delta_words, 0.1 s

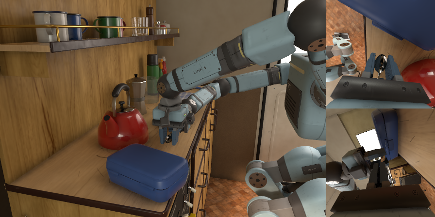R 38 319 820, -33 11 -94, 14 99 7, 3. L 19 334 758, 0 100 0, -95 0 32, 27. Camera 1212, 0 29 96, 100 0 0

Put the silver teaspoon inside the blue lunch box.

R near 3 tipaway 0 close 3 L up 1 away 2 tipaway 0 close 27
